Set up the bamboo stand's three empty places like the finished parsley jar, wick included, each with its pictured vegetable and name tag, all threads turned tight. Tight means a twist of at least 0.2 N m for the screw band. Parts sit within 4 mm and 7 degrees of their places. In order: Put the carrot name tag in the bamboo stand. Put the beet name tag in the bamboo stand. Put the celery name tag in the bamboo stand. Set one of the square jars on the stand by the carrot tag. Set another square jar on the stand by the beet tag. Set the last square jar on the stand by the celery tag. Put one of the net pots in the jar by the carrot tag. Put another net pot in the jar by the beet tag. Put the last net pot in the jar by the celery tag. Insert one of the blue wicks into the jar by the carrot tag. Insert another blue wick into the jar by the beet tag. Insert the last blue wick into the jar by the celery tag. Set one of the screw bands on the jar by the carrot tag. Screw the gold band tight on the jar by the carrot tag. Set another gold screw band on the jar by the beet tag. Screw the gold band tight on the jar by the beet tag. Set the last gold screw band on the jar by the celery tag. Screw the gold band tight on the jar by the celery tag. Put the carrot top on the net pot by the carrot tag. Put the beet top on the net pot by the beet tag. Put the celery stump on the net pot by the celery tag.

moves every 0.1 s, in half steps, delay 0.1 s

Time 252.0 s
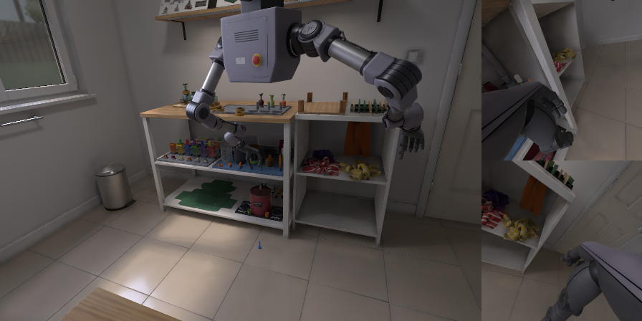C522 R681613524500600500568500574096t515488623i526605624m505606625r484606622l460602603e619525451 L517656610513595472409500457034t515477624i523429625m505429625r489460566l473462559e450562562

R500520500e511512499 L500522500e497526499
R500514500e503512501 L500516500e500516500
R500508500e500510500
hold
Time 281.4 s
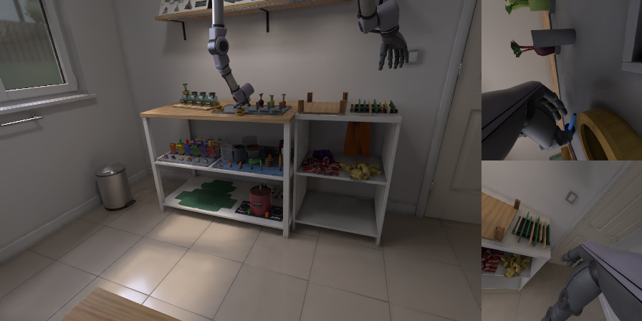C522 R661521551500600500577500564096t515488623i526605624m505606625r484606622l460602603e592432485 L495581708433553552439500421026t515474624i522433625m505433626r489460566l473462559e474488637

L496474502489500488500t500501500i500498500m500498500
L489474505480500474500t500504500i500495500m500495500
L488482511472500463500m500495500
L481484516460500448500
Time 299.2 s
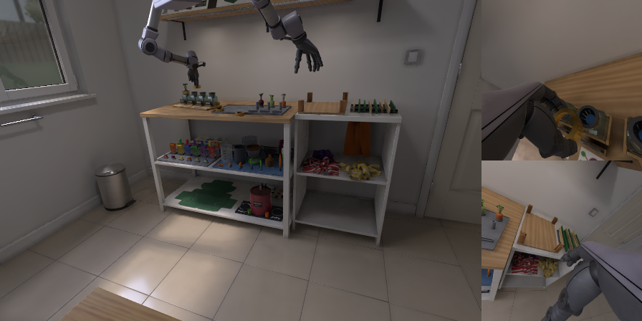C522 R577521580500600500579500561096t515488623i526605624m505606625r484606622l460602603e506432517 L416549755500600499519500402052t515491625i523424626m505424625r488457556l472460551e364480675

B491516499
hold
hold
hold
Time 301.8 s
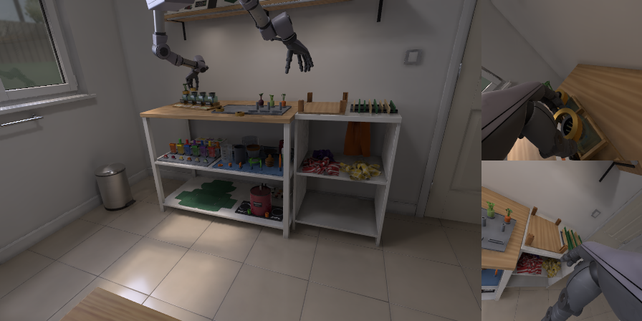C522 R569521583500600500579500561096t515488623i526605624m505606625r484606622l460602603e498432520 L408555774491600500573507432052t515491625i523424626m505424625r488457556l472460551e383487696

L510508502502500521500
L503514501501500511500
L494512501
L489506501
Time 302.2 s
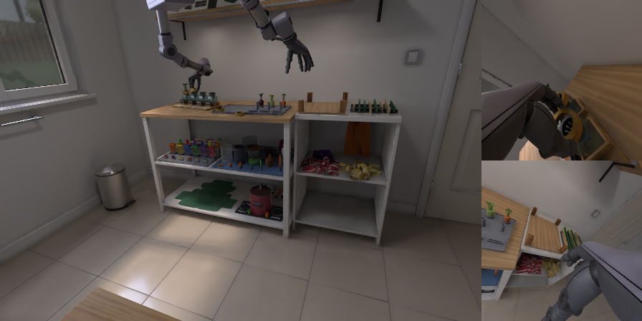C522 R569521583500600500579500561096t515488623i526605624m505606625r484606622l460602603e498432520 L409557775478598500572516432051t515491624i523424625m505424625r488457556l472460551e390487697

L488502499500500491500
L491502500501500484500
L494504501501500479500
L493504499500500478500
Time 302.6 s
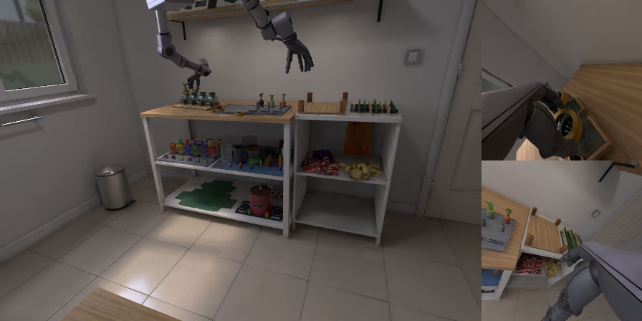C522 R569521583500600500579500561096t515488623i526605624m505606625r484606622l460602603e498432520 L408558775485599500573511432051t515491624i523424625m505424625r488457556l472460551e384487696

L493504499500500478500
L494504501499500480500
L498506501501500488500
hold
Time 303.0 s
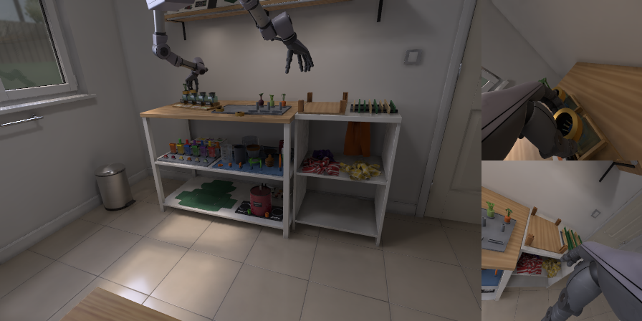C522 R569521583500600500579500561096t515488623i526605624m505606625r484606622l460602603e498432520 L407559775498600500574501432051t515491624i523424625m505424625r488457556l472460551e378486696

L501504497500500500500
hold
hold
hold
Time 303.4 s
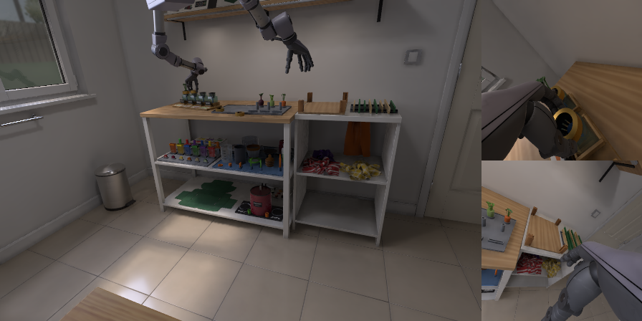C522 R569521583500600500579500561096t515488623i526605624m505606625r484606622l460602603e498432520 L407559775500600500574500432051t515491624i523424626m505424625r488457556l472460551e378486695

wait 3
L503504501
L503508501500508500500
L503506501499550498500
L501504502499594498500
L502504499500620500500
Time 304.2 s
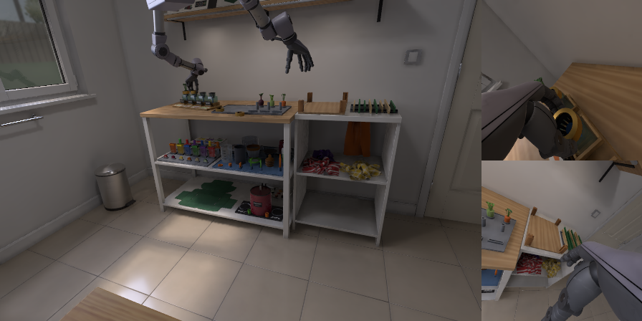C522 R570521583500600500579500561096t515488623i526605624m505606625r484606622l460602603e498432520 L408560775500600500565500424051t515491624i523424625m505424625r488457556l472460551e375486694

L504502500500622500500
L504502500500616500500
L504502498501608497500
L503502496501600497500
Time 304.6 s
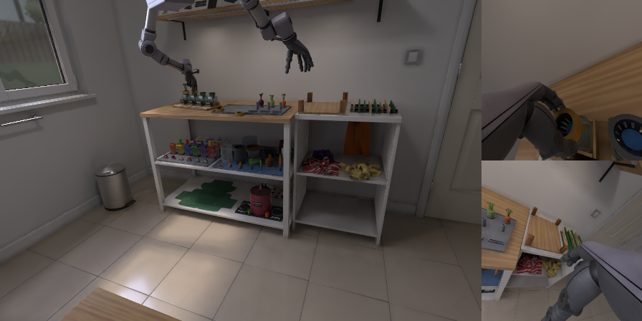C522 R569521583500600500579500561096t515488623i526605624m505606625r484606622l460602603e498432520 L408560775499600499486499401051t515491624i523424625m505424625r488457556l472460551e357480693

L503502496501588497500
L502502499499578498500
L501502497499574498500
L501502497500574500500
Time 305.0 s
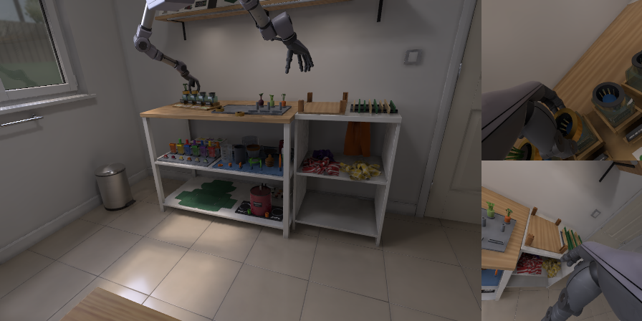C522 R569521583500600500579500561096t515488623i526605624m505606625r484606622l460602603e498432520 L409561775500600500429500429051t515491624i523424625m505424625r488457556l472460551e348473702

L501502497498576501500
L501502497498580501500t500478497m500510498
L500502496498588501500
L500502496499598498500
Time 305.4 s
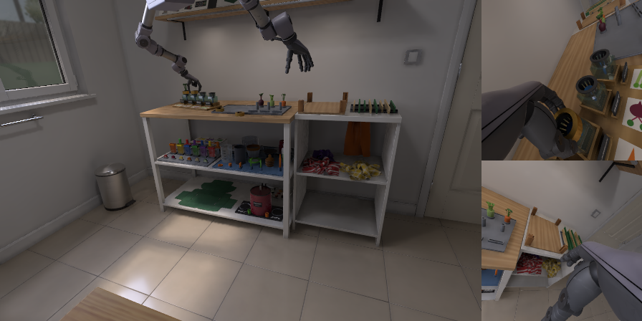C522 R569521583500600500579500561096t515488623i526605624m505606625r484606622l460602603e498432520 L409561774499600501401499483051t515491624i523424625m505424625r488457556l472460551e349466718

L501502497499608498500
L499502498498618501500
L499502498499624503500
L497502499499626503500t500479498i500510499m500509498
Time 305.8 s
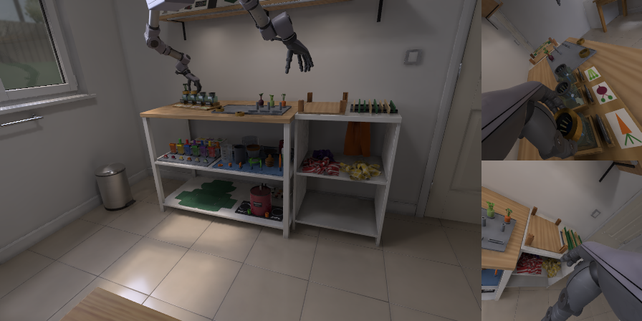C522 R569521583500600500579500561096t515488623i526605624m505606625r484606622l460602603e498432520 L409561774500600501412500548051t515491624i523424625m505424625r488457556l472460551e361469726

L497502499499626503500t500490499i500505499m500505499
L497502499499624503500t500501500i500501500m500501500
L499502498499594503500i500501500m500501500
L500500500498546505500t499501500i500499500m500499500
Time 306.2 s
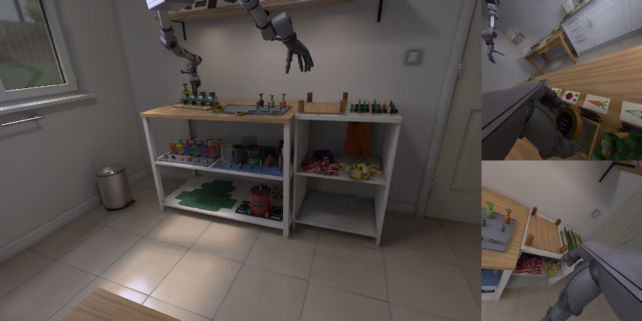C522 R569521583500600500579500561096t515488623i526605624m505606625r484606622l460602603e498432520 L408561773502600501482500598053t516491624i523423625m505423625r488457556l472460551e387472732

Lt499500500
Lt500501500i500499500m500498500
L499500503501470502500t500504500i500495500m500494500r500500501l500500501
L502498504500424500500t500505500i501490500m500491500r500501505l500501504
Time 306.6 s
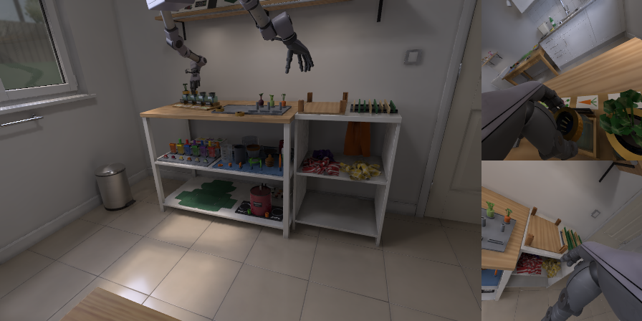C522 R569521583500600500579500561096t515488623i526605624m505606625r484606622l460602603e498432520 L408561773500600500502500600056t515493624i523421625m505422625r488457556l472460551e394472732

L498498505500392500500t500502500i501492500l500501504
L497498504500380500500t500499500i500496500r500501505l500501505
L500498500500376500500t500497500r500501505l500501504
L500498500499376498500r500501504l500501504
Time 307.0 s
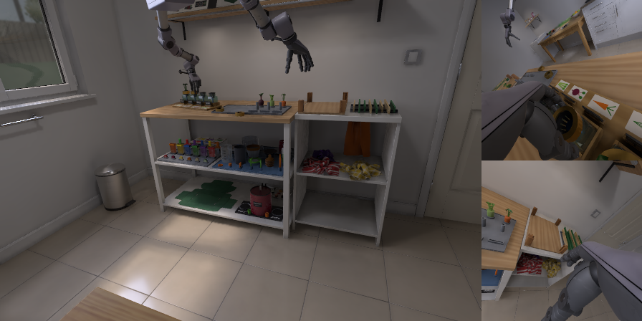C522 R569521583500600500579500561096t515488623i526605624m505606625r484606622l460602603e498432520 L408561774499600501441499581068t515496624i524412626m505413625r488458561l473461555e376471731

L500498500500382496500i500501500r500501503l500501502
L500500500501390497500r500501502
L499500498499396498500
L499500498501410497500
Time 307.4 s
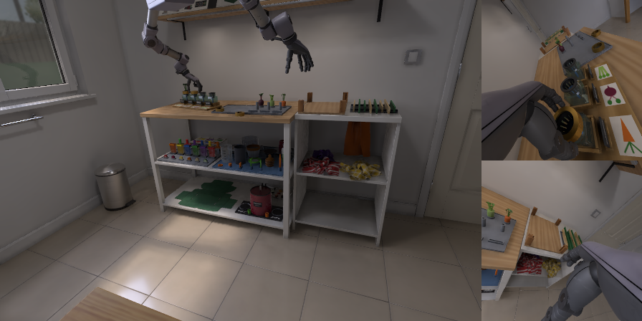C522 R569521583500600500579500561096t515488623i526605624m505606625r484606622l460602603e498432520 L408561775498600500400498502066t515494624i524413626m505413625r489460566l473462559e350466719

L499500498501418497500
L501500497502424499500
L502498499502424499500
L502498499504424498500
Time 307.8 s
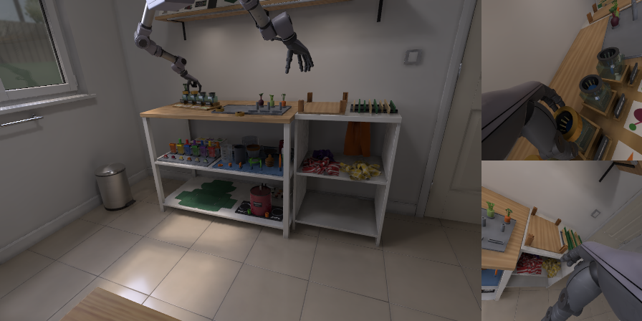C522 R569521583500600500579500561096t515488623i526605624m505606625r484606622l460602603e498432520 L408561775499600499412498452066t515494624i524413626m505413625r489460566l473462559e346469709

L500500500504424498500
L501502497502418499500
L502500499501412502500
L502500499501402502500
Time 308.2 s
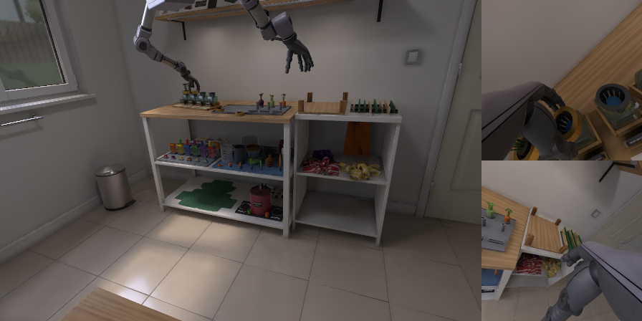C522 R569521583500600500579500561096t515488623i526605624m505606625r484606622l460602603e498432520 L408561774500600499450499413066t515494624i524413626m505413625r489460566l473462559e350475697

L500500500503390501500
L500498500503382501500t500496500i500502500m500503500
L500498500503378501500t500494500i500504500m500505500
L499498498501378502500t500494500i500504500m500505500
